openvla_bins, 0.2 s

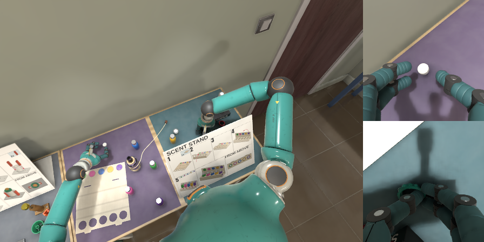R 127 57 1112, 2 48 88, -99 -12 8, 0, tips 0 -9 147, 12 5 147, -12 4 148. L -423 139 1044, 7 -35 93, 93 37 7, 33, tips 0 26 145, 12 -24 146, -12 -24 147. Base. Camera 1022, -3 -49 -87

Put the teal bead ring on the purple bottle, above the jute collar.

129 125 122 128 128 128 0 128 128 128 128 128 128 128 128 128 128 128 128 128 128 128 66 128 128 128 128 128 128 128 128 128 128 128 128
